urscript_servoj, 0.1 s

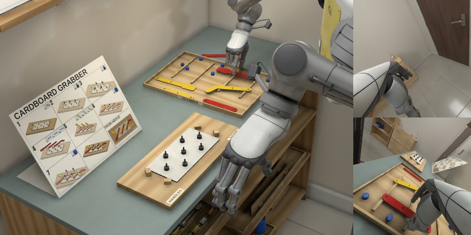R joints 1 77 -36 65 139 -59 -111, 334 -651 41, 1 4 -100, 46 89 4, 28, tips 14 20 134, 16 82 136, 7 47 80, -10 44 71. L joints 119 137 -102 137 -108 91 -111, 325 505 480, 0 0 -100, -64 -76 0, 104, tips 9 10 133, 25 -112 135, 6 -113 135, -11 -113 131. Torso joints 914. Base. Camera 345 1254 1159, 10 -81 -58, -99 -10 -4
servoj([0.0199, 1.3375, -0.6239, 1.1369, 2.4282, -1.0233, -1.9371]) # right
rq_move(186) # right
set_thumb([0.014, 0.020, 0.134]) # right
set_index([0.016, 0.082, 0.136]) # right
set_middle([0.007, 0.047, 0.080]) # right
set_ring([-0.010, 0.044, 0.071]) # right
servoj([2.0857, 2.3877, -1.7792, 2.3878, -1.8817, 1.5930, -1.9393]) # left
rq_move(0) # left
set_thumb([0.009, 0.010, 0.133]) # left
set_index([0.025, -0.112, 0.135]) # left
set_middle([0.006, -0.113, 0.135]) # left
set_ring([-0.011, -0.113, 0.131]) # left
set_torso([0.914])
set_base([0.000, 0.000, 0.0000])

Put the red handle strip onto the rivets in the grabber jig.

servoj([0.0186, 1.3346, -0.6246, 1.1383, 2.4267, -1.0194, -1.9376]) # right
rq_move(188) # right
set_thumb([0.014, 0.022, 0.134]) # right
set_index([0.016, 0.080, 0.136]) # right
set_base([0.000, 0.000, -0.0003])
